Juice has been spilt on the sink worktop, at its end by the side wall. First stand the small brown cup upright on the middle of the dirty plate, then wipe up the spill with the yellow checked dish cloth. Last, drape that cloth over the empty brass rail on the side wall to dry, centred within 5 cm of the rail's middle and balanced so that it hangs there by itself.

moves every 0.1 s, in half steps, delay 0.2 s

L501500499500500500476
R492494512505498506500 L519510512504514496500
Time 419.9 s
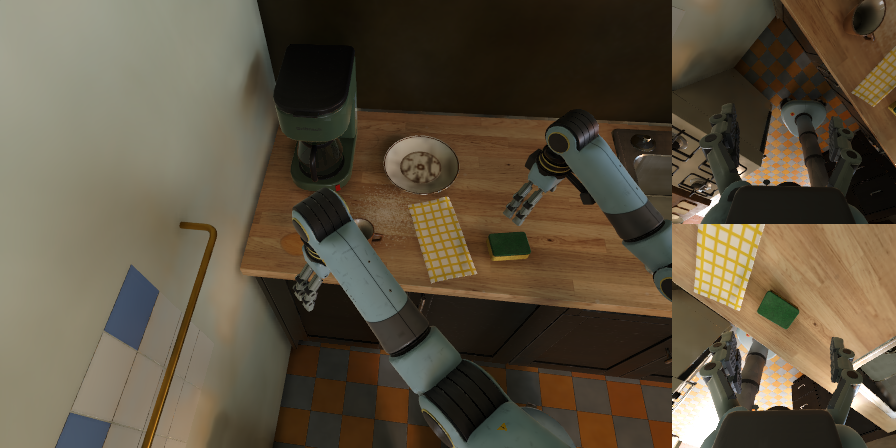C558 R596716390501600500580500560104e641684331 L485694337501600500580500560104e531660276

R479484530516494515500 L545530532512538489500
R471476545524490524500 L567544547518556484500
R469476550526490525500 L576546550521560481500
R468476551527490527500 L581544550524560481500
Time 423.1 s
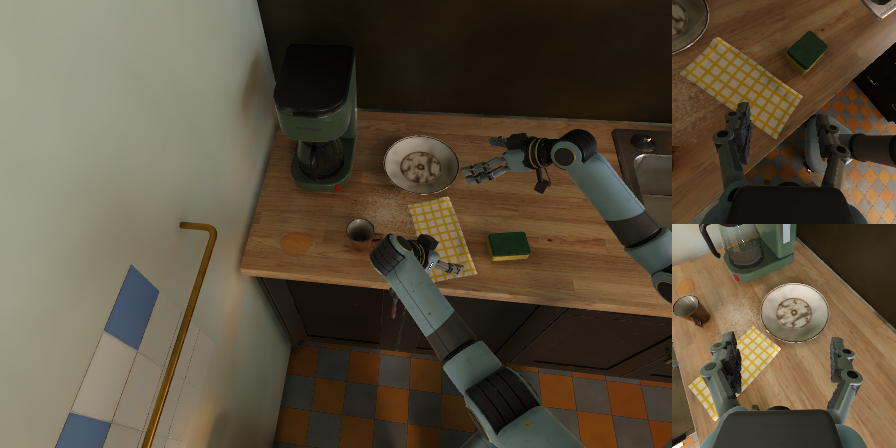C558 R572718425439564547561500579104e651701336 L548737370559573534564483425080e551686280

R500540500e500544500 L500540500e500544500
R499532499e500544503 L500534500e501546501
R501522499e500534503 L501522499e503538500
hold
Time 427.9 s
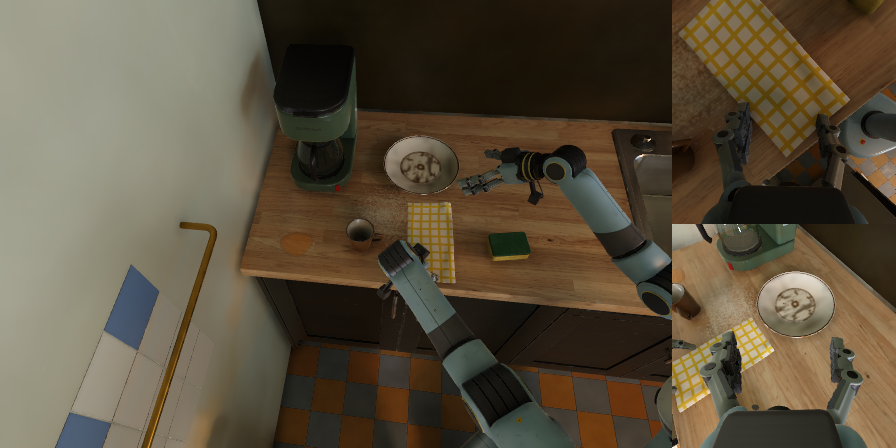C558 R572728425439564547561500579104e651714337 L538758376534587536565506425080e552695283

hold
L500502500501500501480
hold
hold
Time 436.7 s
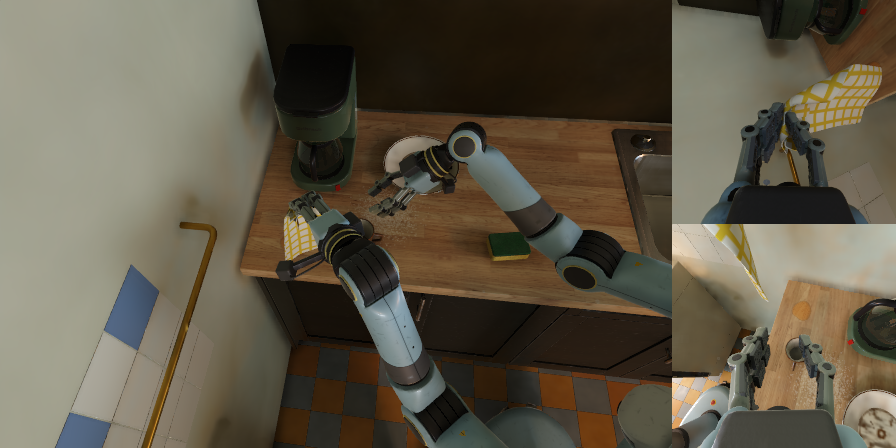C558 R508704387425566488484500599040e605694344 L474666362452539579520592467003e528709281

R500544497e499548501 L500544500e497544503
R501542499e499548501 L500542500500500500500e497542503
R500538500e497544503 L501536499e496540504
R501540499e497546503 L501540499e496544504
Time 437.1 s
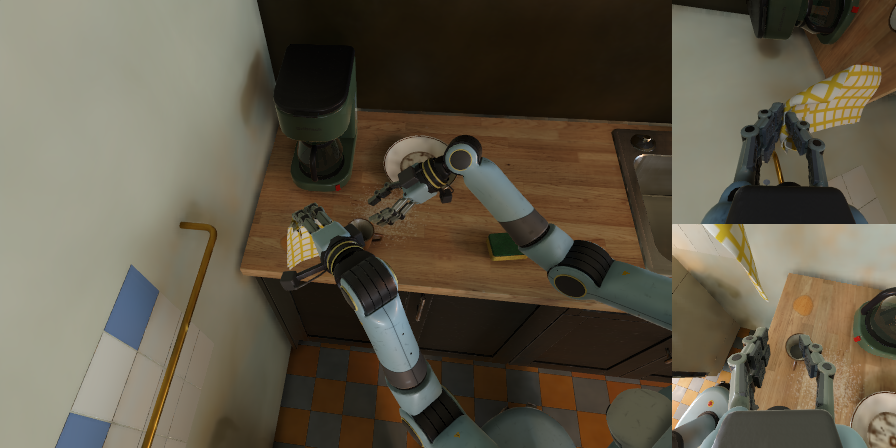C558 R508713387425566488484500599040e605704344 L474675362452539579520592467003e528718281

R501542499e497550503 L501542499e497546503
R500544500e497550503 L500542500e497546503
R500542500e497548503 L501540499e496544504
R501540499e497548503 L501542499e496544504
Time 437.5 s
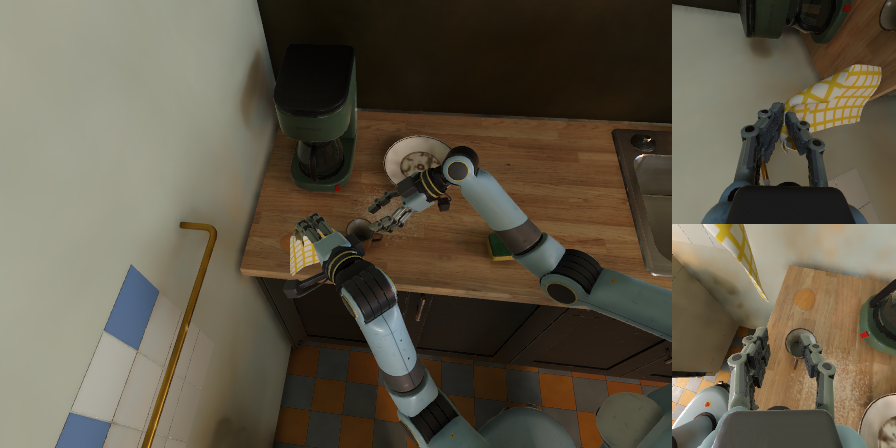C558 R508722387425566488484500599040e604714345 L474684362452539579521592467003e528727282

R501540499e497548503 L501542499e496544504
R501542499e497550503 L500540500e496544504
R500540500e496550501 L500538500e496544504
R501536499e494548503 L501536499e494544505
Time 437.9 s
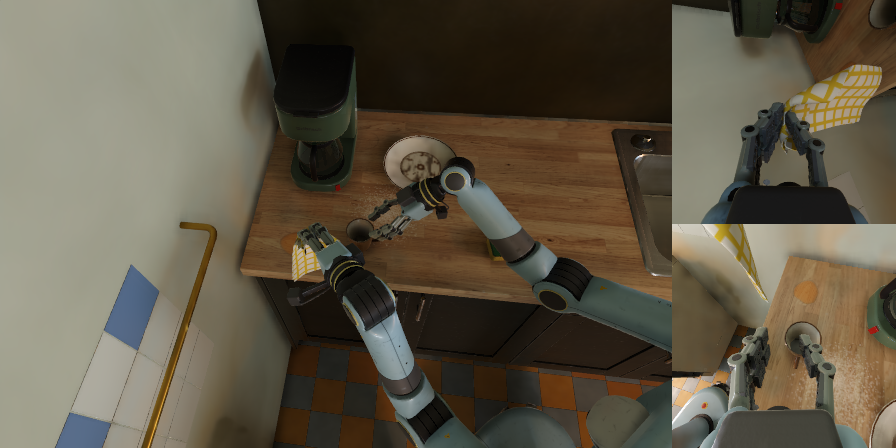C558 R508730387425566488484500599040e604724345 L474692362452539579521592467003e527736283

R500530497e494546503 L503530497e493540507
R500520497e496536504 L501522499e494530508
R501510499e497520503 L501510499e496516504
hold
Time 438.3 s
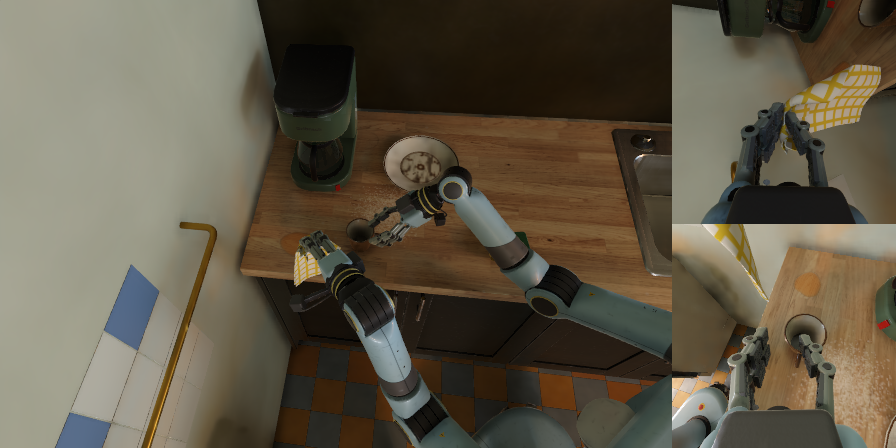C558 R508737387425565488484500599040e603734345 L474699362452539579520592467003e526745284

hold
hold
hold
hold
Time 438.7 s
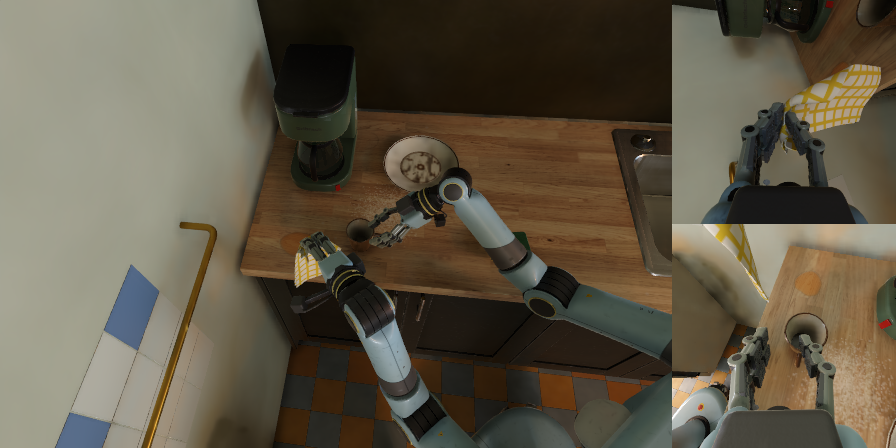C558 R508738387425565488484500599040e602736346 L474700362452539579520592467003e525747285

hold
E501497
E506479
E515448
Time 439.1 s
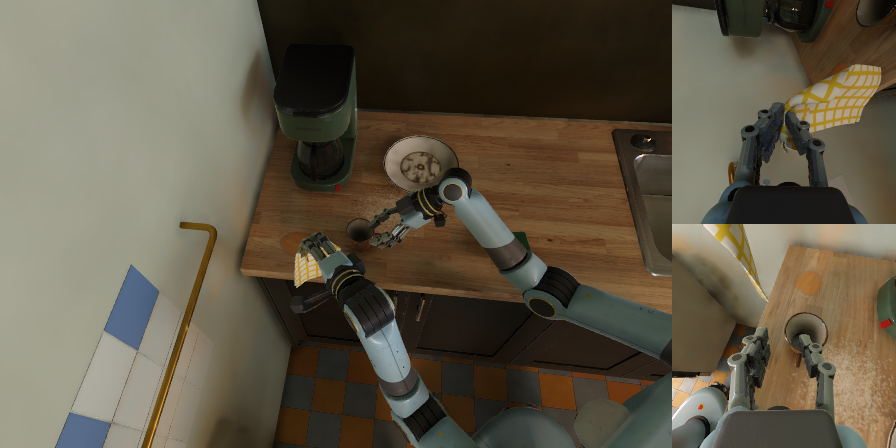C558 R508738387425565488484500599040e602736346 L474700362452539579520592467003e526747285

E525415
E531393
E532392
E525413
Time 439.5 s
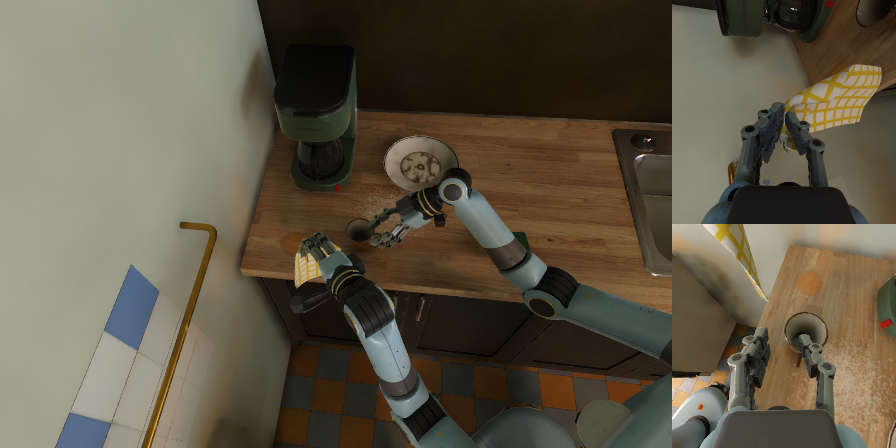C558 R508738387425565488484500599040e602736346 L474700362452539579521592467003e526747285

hold
hold
hold
hold
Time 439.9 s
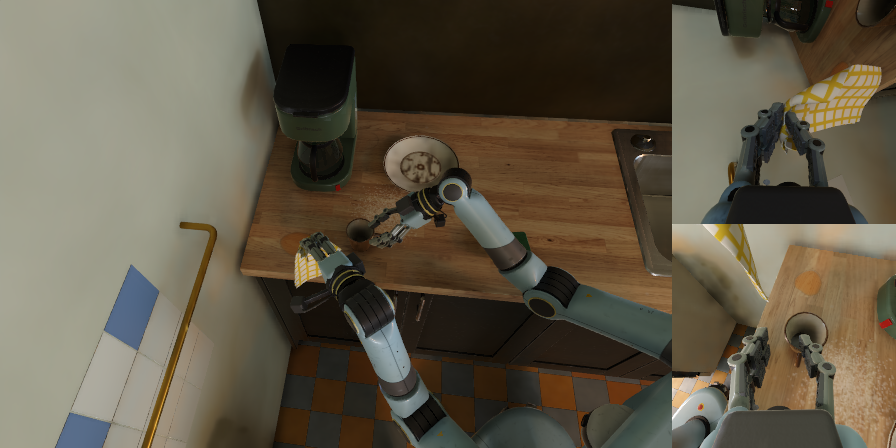C558 R508738387425565488484500599040e602736346 L474700362452539579521592467003e526747285

hold
hold
hold
hold
